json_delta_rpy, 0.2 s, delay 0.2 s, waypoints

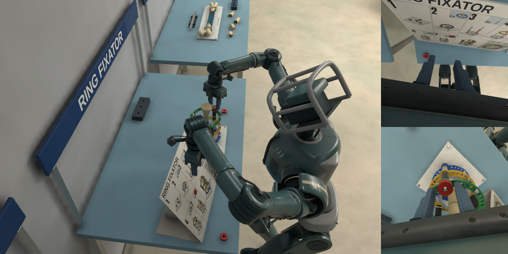R 407 -336 182, 0 0 -100, -82 58 0, 37. L 411 159 302, 0 0 -100, -16 -99 -1, 36. Base. Camera 270 914 1245, 15 -71 -69, -98 -18 -3

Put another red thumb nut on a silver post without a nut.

{"right": {"position": {"x": -8.1, "y": -30.3, "z": 15.7}, "rotation": {"roll": -0.1, "pitch": -0.1, "yaw": 0.2}, "grip": 0.45}, "left": {"position": {"x": -0.1, "y": 0.1, "z": 0.0}}, "base": {"forward": 0.0, "left": 0.1, "turn_left": 0.0}}
